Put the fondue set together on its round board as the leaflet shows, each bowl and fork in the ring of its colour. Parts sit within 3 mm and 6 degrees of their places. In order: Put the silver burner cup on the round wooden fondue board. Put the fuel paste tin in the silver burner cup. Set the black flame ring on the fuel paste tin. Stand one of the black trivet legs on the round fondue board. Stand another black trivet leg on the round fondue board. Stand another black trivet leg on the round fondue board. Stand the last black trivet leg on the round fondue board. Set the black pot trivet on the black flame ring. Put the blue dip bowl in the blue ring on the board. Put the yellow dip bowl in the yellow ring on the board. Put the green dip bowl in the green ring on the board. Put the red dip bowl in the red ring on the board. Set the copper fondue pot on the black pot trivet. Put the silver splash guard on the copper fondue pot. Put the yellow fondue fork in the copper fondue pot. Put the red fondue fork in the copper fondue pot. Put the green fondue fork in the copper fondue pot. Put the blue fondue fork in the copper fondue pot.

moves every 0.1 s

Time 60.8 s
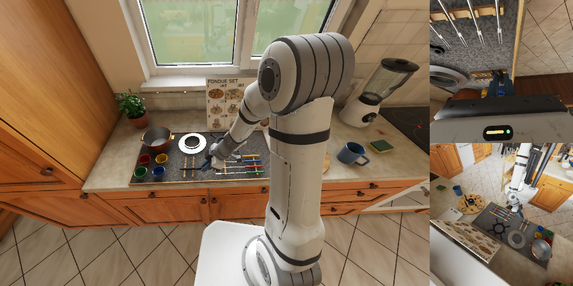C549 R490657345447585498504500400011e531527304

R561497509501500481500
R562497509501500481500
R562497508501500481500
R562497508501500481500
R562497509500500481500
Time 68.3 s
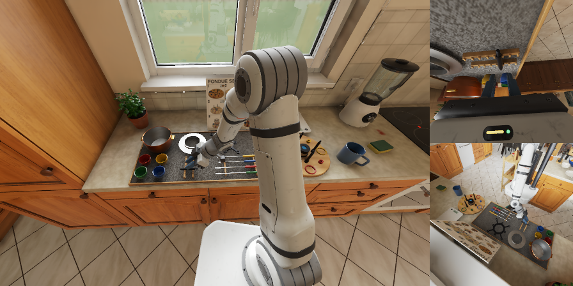C549 R467658350429571497504499400025e523534312

hold
R500500500
hold
hold
R500508500
R500515500500499501500
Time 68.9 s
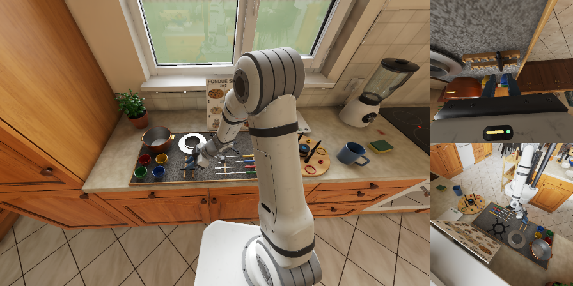C549 R467660351429570497504500400025e522535314

R500517500
R500515500
R500513499
R500511500
hold
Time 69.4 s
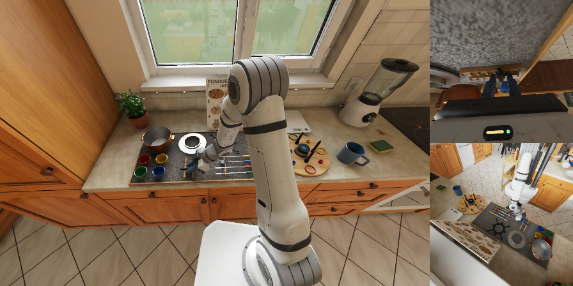C549 R467667351429570496505500400025e521540320

hold
hold
R500500500
R500500500500500500475
hold
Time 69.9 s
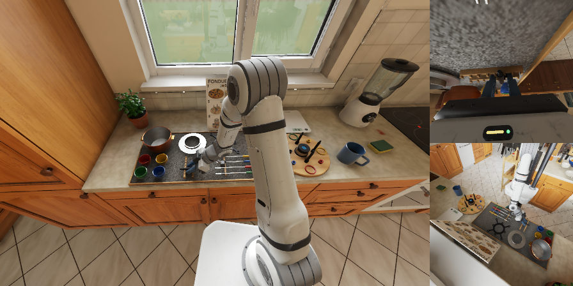C549 R467668351429570496505500400024e521541321

hold
hold
hold
hold
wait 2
R500490499
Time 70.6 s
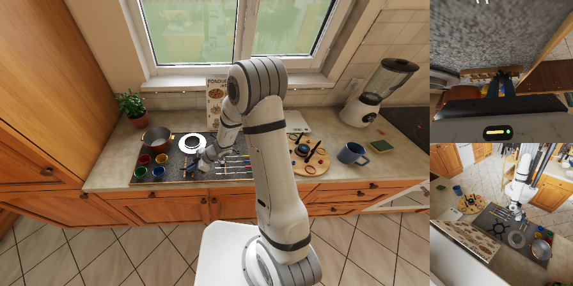C549 R467668351428570497504500400011e521541321

R501480499
R507475501500500497500
R516477504500501494500
R533485508500500489500
R549492510501500484500
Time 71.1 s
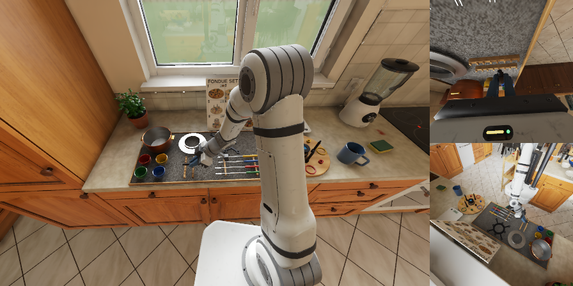C549 R474658352435576497504499400011e526532311

R557496512501500481500
R559497512501500480500
R560498512501500479500
R560497513501500479500
R560497512501501479500
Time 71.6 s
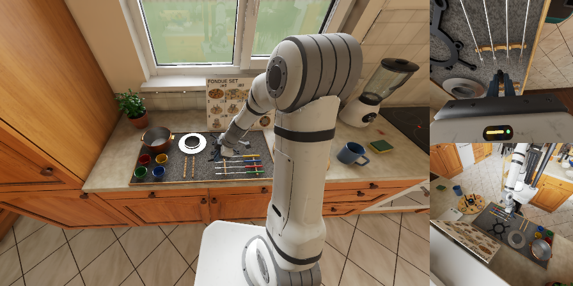C549 R504656358464593498504499400011e535527304

R561496512501501479500
R561496512501500479500
R561495513501500479500
R561495512501500479500
R561495512501500479500
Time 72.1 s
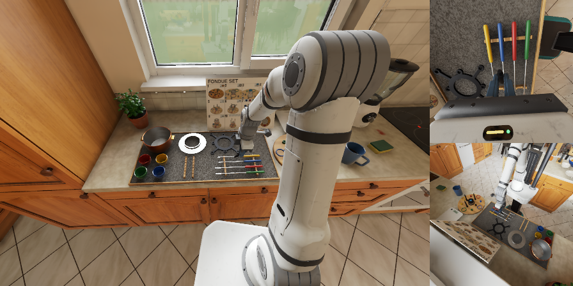C549 R536654364499600500504500400011e540526303

R561495512501500479500
R560494512501500479500
R560493512501500479500
R561493512501500479500
R560493512501500479500
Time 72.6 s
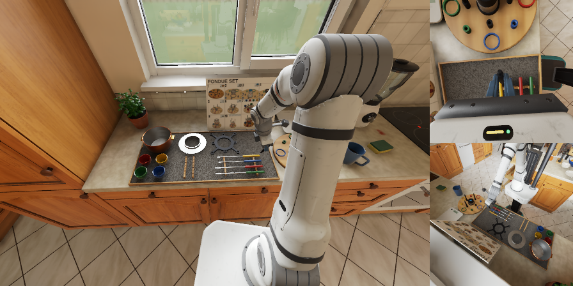C549 R567651371535594502504500400011e544528307

R560493511501500479500
R560492511501500479500
R558493511501500480500
R550499510500500482500
R539506508500500485500
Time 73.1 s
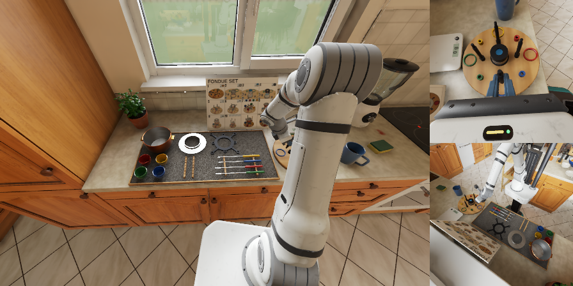C549 R597648376564577503504500400011e550533314

R522512504500500491500
R508514501
R501509500
hold
hold
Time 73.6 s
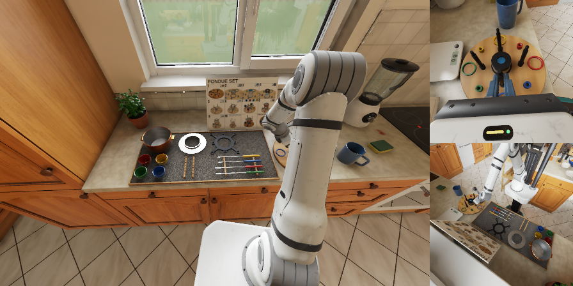C549 R602652378570571503504500400011e552537320

hold
hold
R500504500
R500508500499500500500
R500509500
R500508500
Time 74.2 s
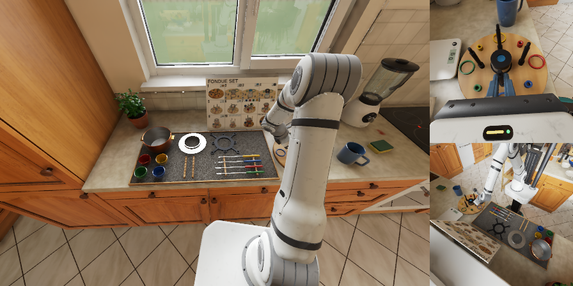C549 R603655378570571502504499400011e553539321

R500507499
R500507500
R500506500
R500505500
hold
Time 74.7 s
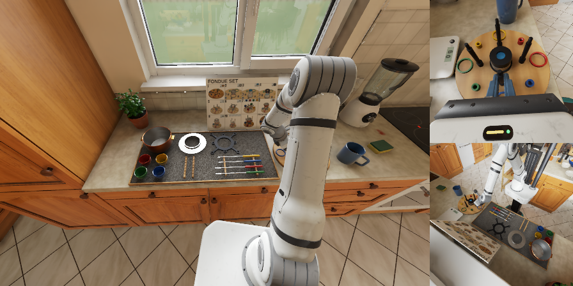C549 R603658378570571502504499400011e553541324

hold
hold
R500502500500500500514
hold
hold
hold
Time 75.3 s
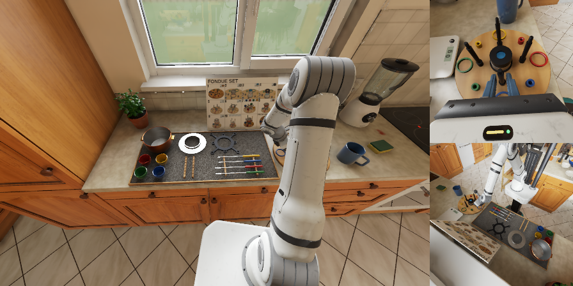C549 R602659378570571502504499400025e553541324

hold
R500499499
hold
hold
R491491499
R482483499
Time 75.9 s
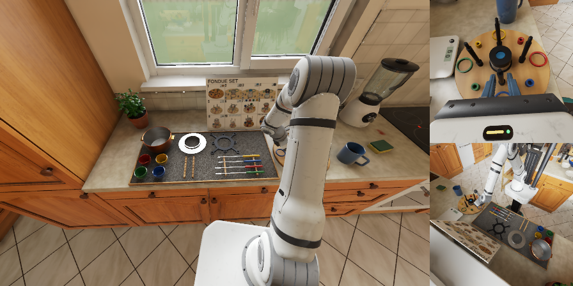C549 R601658377570571502504499400025e552540323

R472477501499498501500
R466478503498496503500
R461487507496492506500
R458497510495488508500
R457504513494485509500
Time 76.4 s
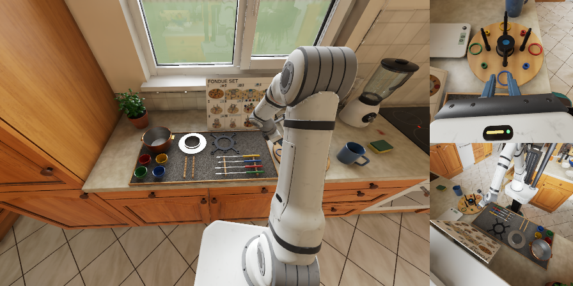C549 R583650380564576506515495401025e544534317

R457505513493485510500
R457505512493485510500
R457505512494485510500
R457505512494485509500
R457504512493485509500
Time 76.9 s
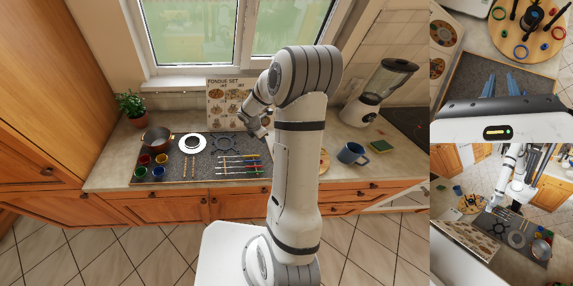C549 R561652386548587512542489410025e538534316

R457504512493485510500
R457504512494485510500
R457505511494485510500
R457505510493485510500
R457504511493485510500
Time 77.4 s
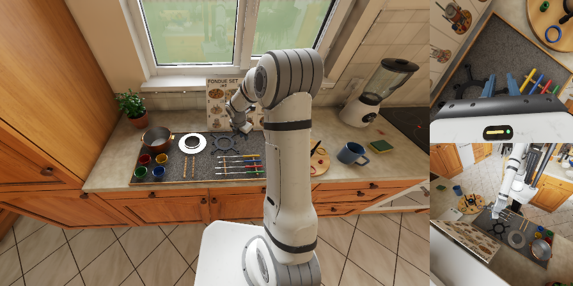C549 R538655392529595511567488427025e532536319

R457504511494485510500
R457504510494485510500
R457504510493485510500
R458503510493485510500
R458504510494486509500
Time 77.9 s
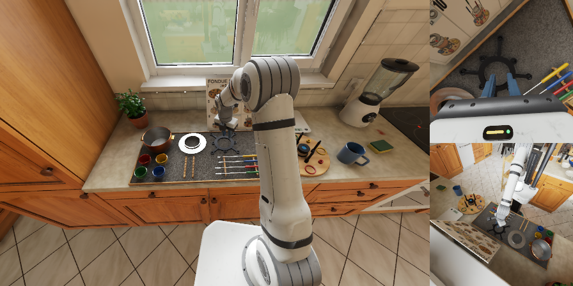C549 R515657398510599505586494449025e527542324

R463505508495487508500
R469506507495489507500
R482509504497494505500
R494511501499498502500
R499508499
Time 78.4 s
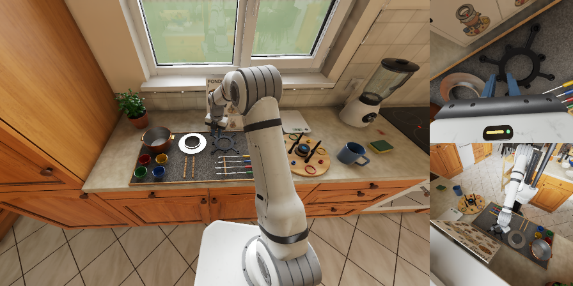C549 R503661401500600498593500463025e523548329

R500503500
hold
hold
hold
R501507500500500500506
R501515500
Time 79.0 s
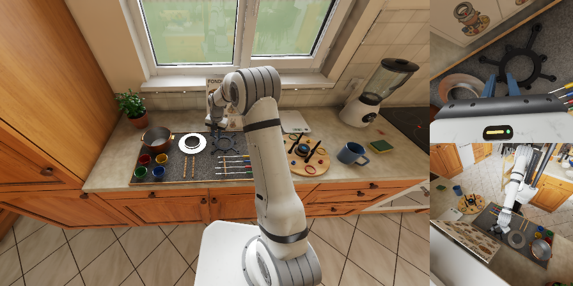C549 R503663401500600499593500463025e523549330

R501518500501500500500
R500515500
R500513499
R500511499
R500507500
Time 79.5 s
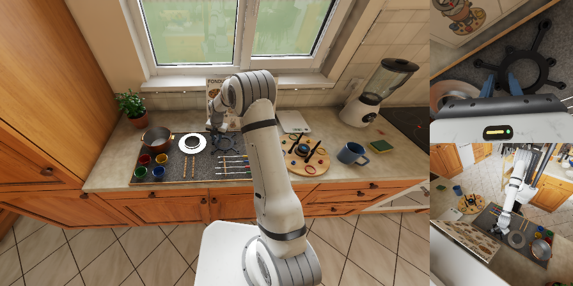C549 R503671401500600499593500463031e522552333

hold
hold
hold
R500500500500500500469
hold
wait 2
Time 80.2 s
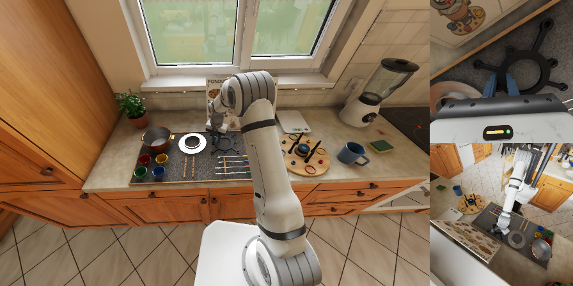C549 R503671401500600500593500463018e522553333

hold
hold
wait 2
R500490500
R501480500
R504471499
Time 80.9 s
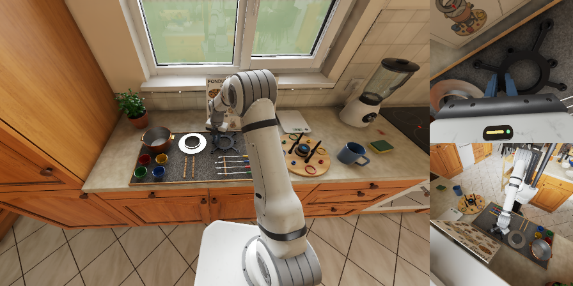C549 R503668401499600500593501463016e523551331

R508468498
R519467497
R532465494
R540463492
R543464492
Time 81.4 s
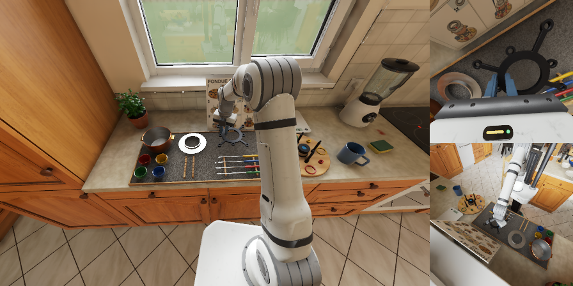C549 R515651399499600500593501463016e530541323

R545468492
R547472491
R550476491
R552482491
R554489490
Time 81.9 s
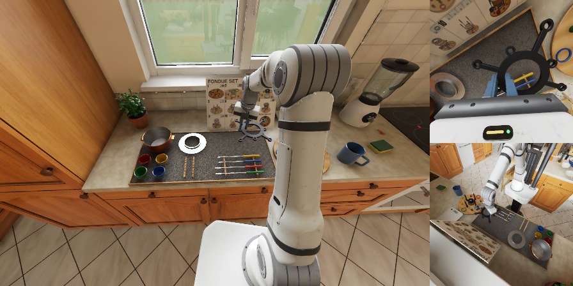C549 R540638395499600500593501463016e542533314

R555494490
R555496490
R555498490
R555499490
R555498489
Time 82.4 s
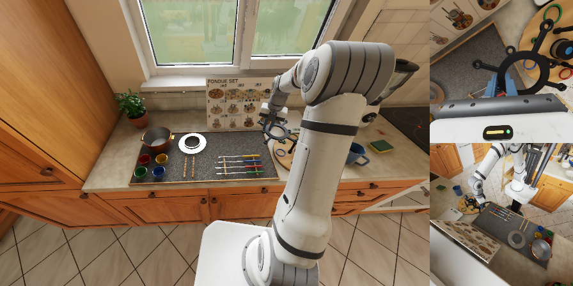C549 R568637389498600500593502463016e553531311

R555498489
R554498490
R554499490
R553500490
R545504492
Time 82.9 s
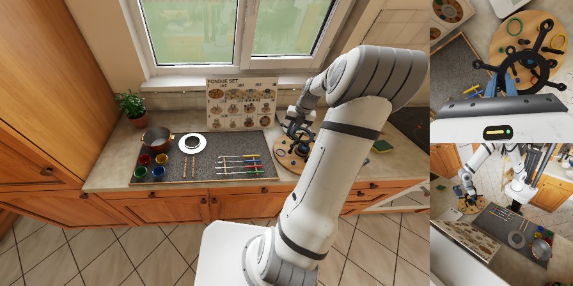C549 R596637384498600500593502463016e565533310

R534510494
R518513497
R506512499
R500507499
hold
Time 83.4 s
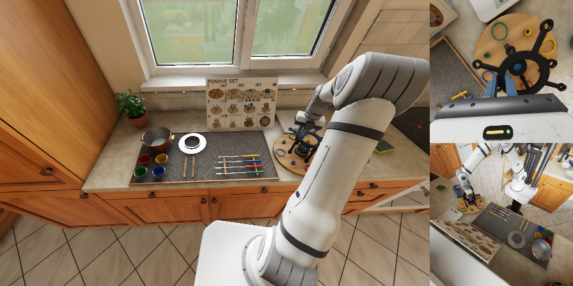C549 R606643383498600500593501463016e570536312

hold
hold
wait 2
R500503499499499498500
R500507499
R500509499499499498500
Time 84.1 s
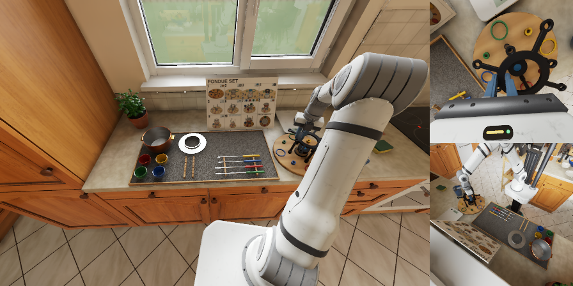C549 R605645383500600499593500464016e570537313

R501507499
R500506499
R500505499
R500505500
R500504500
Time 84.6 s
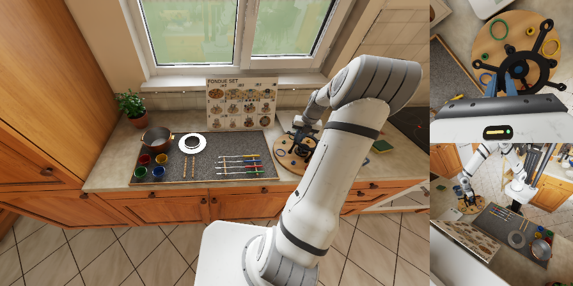C549 R606649383500600499593499464016e571538314

hold
R500500499
hold
hold
R500501499500500500512
hold
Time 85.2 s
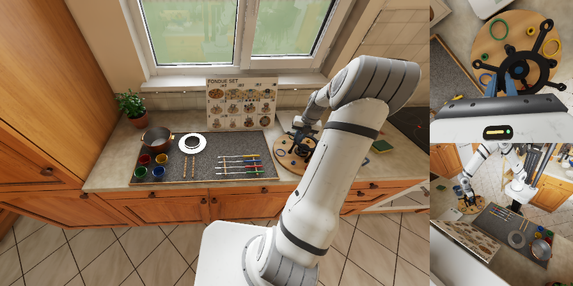C549 R606649383500600499593499464019e571538315

hold
hold
R500496500
R500490500
R500487500
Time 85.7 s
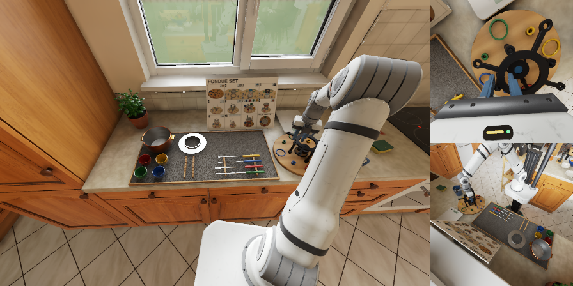C549 R606648382500600499593499464028e571538314

R500488500
R500492500
hold
hold
hold
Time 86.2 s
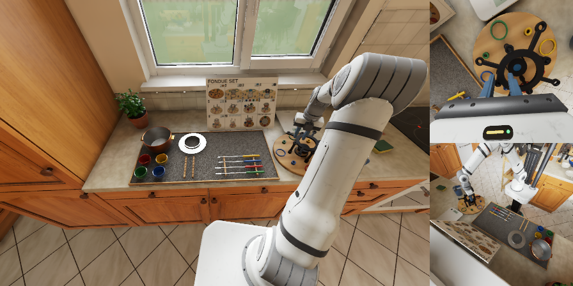C549 R606645383500600499593499464028e570537313

R494491499500500500540
R485483497500499500540
R468486493500498500538
R454497490500497500500
R446503489500496500500
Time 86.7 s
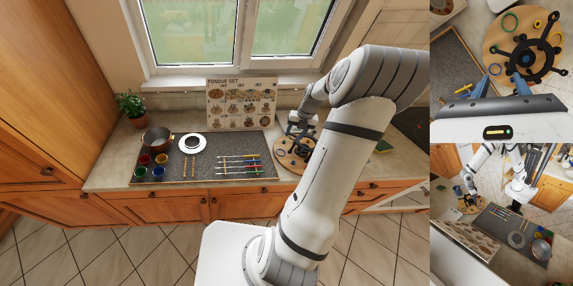C549 R594640380501600499594499466059e563532309

R445503488500496501500
R445503488500496501500
R445503488500496501500
R445503488499496500500
R445503488500497500500
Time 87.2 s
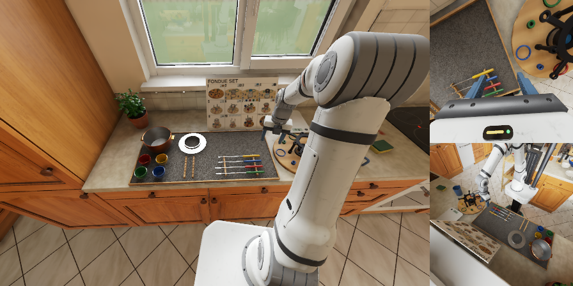C549 R565642374501600499596499473070e551526303

R445503488500497501500
R445503488500496501500
R445503489500496501500
R445503489500496501500
R445503488500496501500
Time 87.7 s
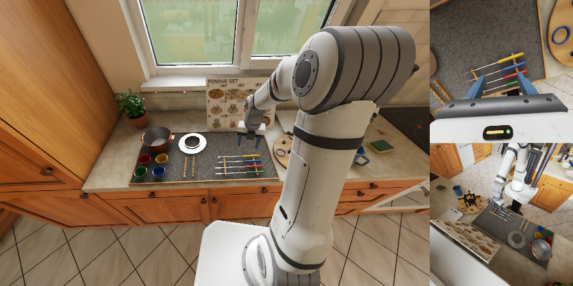C549 R536644368501600499598499480070e540524299

R445504488500496501500
R445504488500496501500
R445503488499497501500
R445503488499497501500
R444503489500496501500
